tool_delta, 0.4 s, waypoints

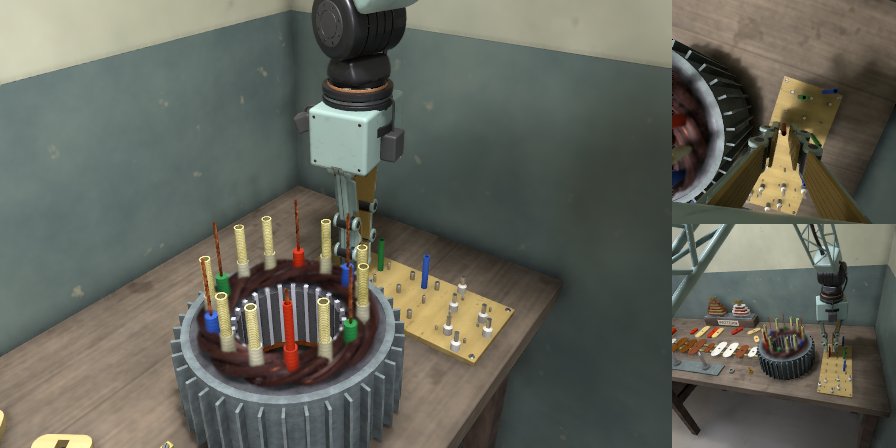R 24 489 713, 0 100 0, 46 0 89, 19. Camera 565, -1 52 85, 100 1 0

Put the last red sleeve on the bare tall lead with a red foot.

R500500500500500500489
